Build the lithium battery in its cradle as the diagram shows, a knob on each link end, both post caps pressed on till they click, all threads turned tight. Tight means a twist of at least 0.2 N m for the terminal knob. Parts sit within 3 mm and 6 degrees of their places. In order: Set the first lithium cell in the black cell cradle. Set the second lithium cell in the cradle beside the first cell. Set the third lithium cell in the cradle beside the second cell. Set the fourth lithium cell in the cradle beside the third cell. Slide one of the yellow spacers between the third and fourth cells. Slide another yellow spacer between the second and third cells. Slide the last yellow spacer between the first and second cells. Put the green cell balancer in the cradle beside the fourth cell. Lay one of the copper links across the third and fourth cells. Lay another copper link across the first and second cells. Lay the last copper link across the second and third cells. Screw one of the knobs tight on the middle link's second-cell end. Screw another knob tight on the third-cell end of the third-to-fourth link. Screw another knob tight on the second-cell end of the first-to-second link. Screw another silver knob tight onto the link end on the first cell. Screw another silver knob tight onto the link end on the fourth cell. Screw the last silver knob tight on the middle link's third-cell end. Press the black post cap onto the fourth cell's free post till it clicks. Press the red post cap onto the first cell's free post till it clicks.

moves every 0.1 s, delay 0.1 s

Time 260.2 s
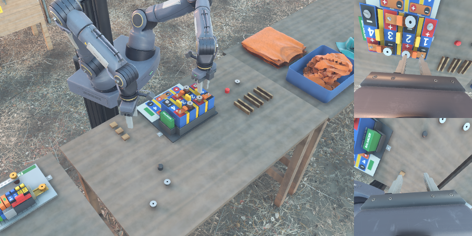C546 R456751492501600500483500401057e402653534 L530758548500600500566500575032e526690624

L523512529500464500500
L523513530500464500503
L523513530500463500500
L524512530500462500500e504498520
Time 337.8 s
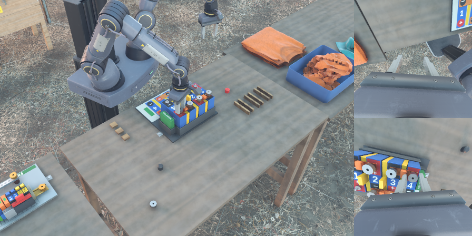C546 R503767523500600500455500411032e442660535 L541751643500600500407500464058e483654679

R499499501500443500500
R499499500499443500500
R499499500499443500500
R499500500500444500500
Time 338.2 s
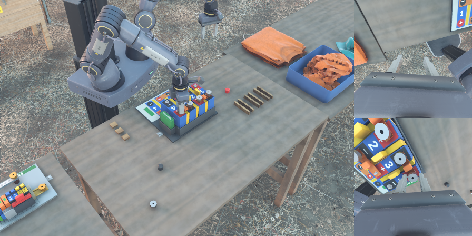C546 R503767524500600499536499407032e440662529 L541751643500600500407500464058e483654679

R499500500500444500500
R499500500500443500500
R499499501500443500500
R499499500500444500500
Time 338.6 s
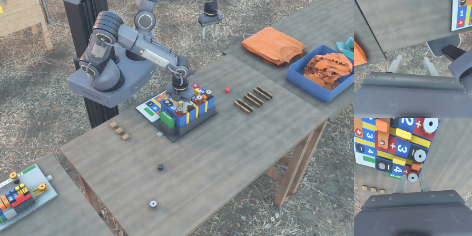C546 R503767524500600500593500462032e438664523 L541751643500600500407500464058e483654679

R499499500500444500500
R499500500500445500500
R499500500500455500500
R499500501500466500500
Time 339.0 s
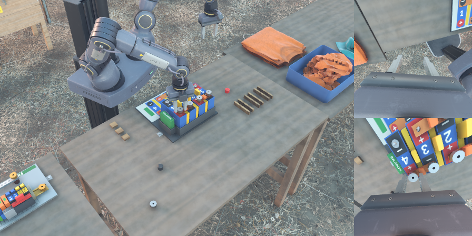C546 R503767524500600500592500539032e437667518 L541751643500600500407500464058e483654679

R499499501500481500500
hold
hold
R499499500500501499468
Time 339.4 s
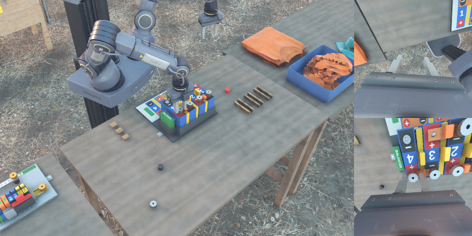C546 R503767524500600500580500559032e436668516 L541751643500600500407500464058e483654679

hold
hold
hold
hold
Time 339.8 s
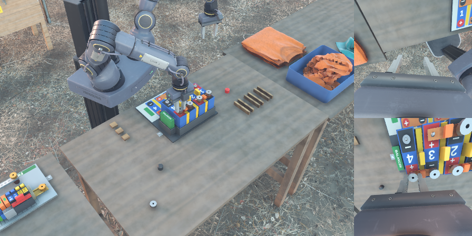C546 R503767524501600500581499559024e436668516 L541751643500600500407500464058e483654679

hold
R499500500500522500500
R499500500500545500500
R499500500500556500500
R499500500500557500500
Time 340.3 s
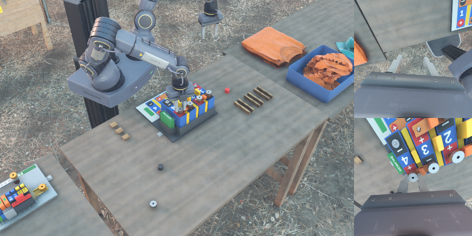C546 R503767524501600500597499522024e436667518 L541751643500600500407500464058e483654679

R499500500500558500500
R499500500500556500500
R499500500501557500500
R499500500501556500500
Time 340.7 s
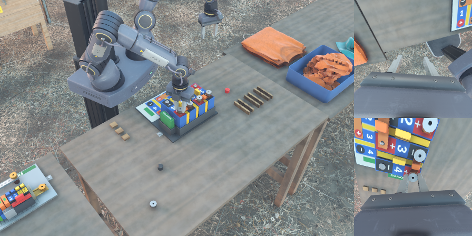C546 R503767524500600500577500436024e439663525 L541751643500600500407500464058e483654679

R499500500500557500500
R499500500500556500500
R499500500500556500500
R499500500500556500500
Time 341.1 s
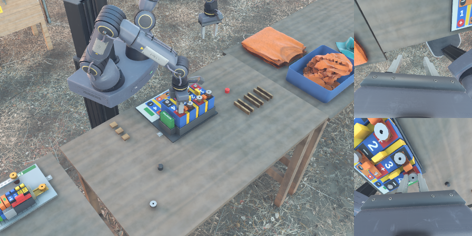C546 R503767524500600500516500401024e440662529 L541751643500600500407500464058e483654679

R499500500500557499500
R499499500500556499500
R499499499500557500500
R499499499500557500500
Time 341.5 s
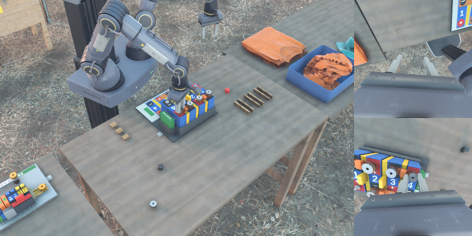C546 R503767524500600500430500429024e443660536 L541751643500600500407500464058e483654679

R499499499500556499500
R499499499500556499500
R499499499500557499500
R499499499500556499500
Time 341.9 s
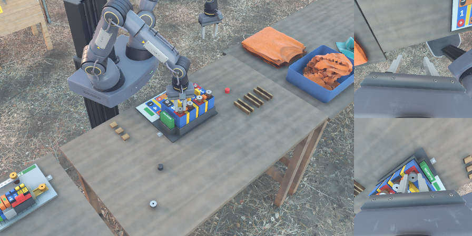C546 R503767524500600500400500491024e445659541 L541751643500600500407500464058e483654679

R499499499500557499500
R499499499500555500500
R499499500500547500500
R499499500500536499500
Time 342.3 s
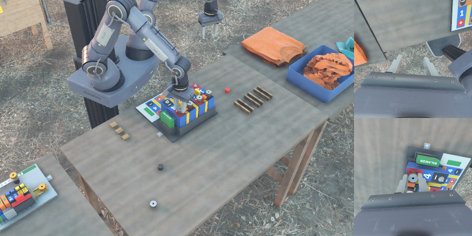C546 R503767524500600500428500569027e449658550 L541751643500600500407500464058e483654679

R499499500500520499500
hold
hold
R499500500500512500500
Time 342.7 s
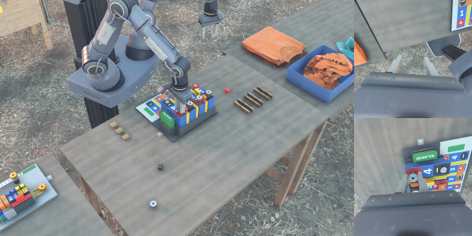C546 R503767524500600500441500581025e449658552 L541751643500600500407500464058e483654679

R499500500500521500500
R500500500500517500500
hold
hold
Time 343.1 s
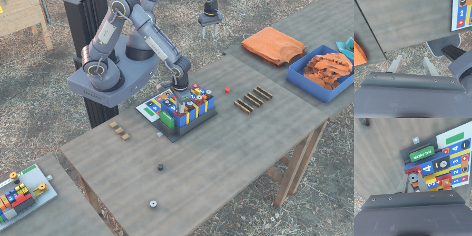C546 R503767524500600500458500591024e451659554 L541751643500600500407500464058e483654679

R499499499500512499500
R499499499500522499500
R499499499500518500500
R499500499500509500500
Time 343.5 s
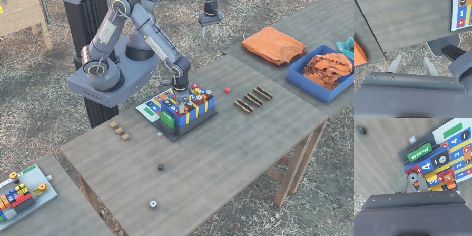C546 R503767524500600500475500597026e451659555 L541751643500600500407500464058e483654679

hold
hold
R499500499499501500510
R499500499499501500506
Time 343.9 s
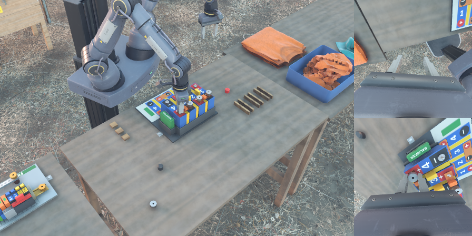C546 R503767524500600500478500598025e452659556 L541751643500600500407500464058e483654679

hold
hold
hold
hold
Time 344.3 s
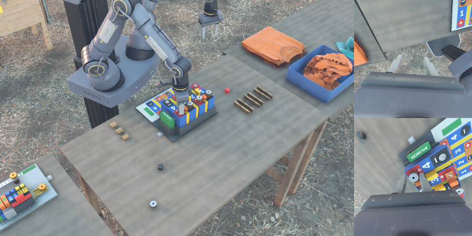C546 R503767523500600499479501598033e452659556 L542751643500600500407500464058e483654679

hold
hold
R498487499500499500500
R497477496500496500500
R494482481500486499500
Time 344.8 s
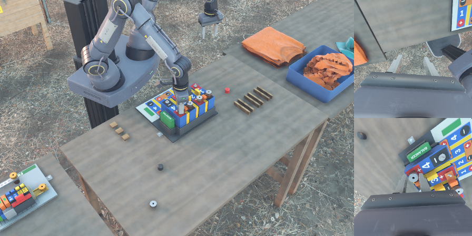C546 R503766523500600499479501598031e451658557 L542751643500600500407500464058e483654679

R490495465500474500503
R487507456500468501500
R487512454500466500500
R487515455500466500500
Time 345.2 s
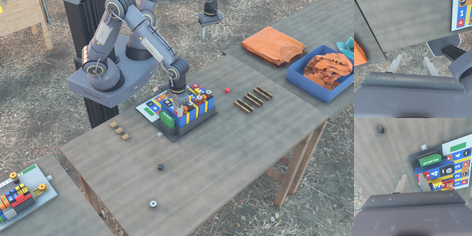C546 R500762511500600499449500586031e447658548 L541751643500600500407500464058e483654679

R486515455500466500500
R487515457500466500500
R487514455500465500500
R487514455499466500500
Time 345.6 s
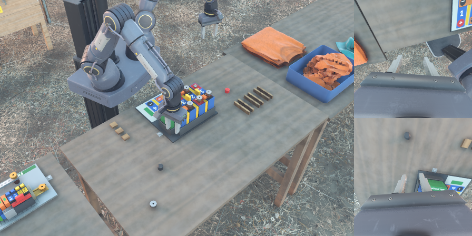C546 R495769492500600500414500552034e447663533 L541751643500600500407500464058e483654679

R486515455499466500503
R487515456500466500500
R487514456500466500504
R487515456500466500500
